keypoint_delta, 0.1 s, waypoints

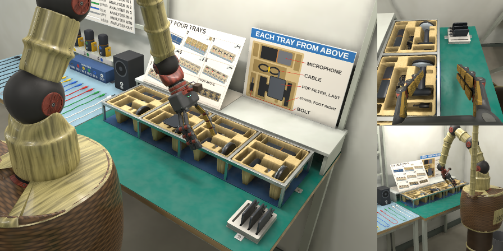R 81 691 1044, 49 80 -35, -59 1 -81, 94. Base. Camera 825, 2 52 85, 100 -4 0

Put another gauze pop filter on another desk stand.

R516525449532461472529461474 B500500500
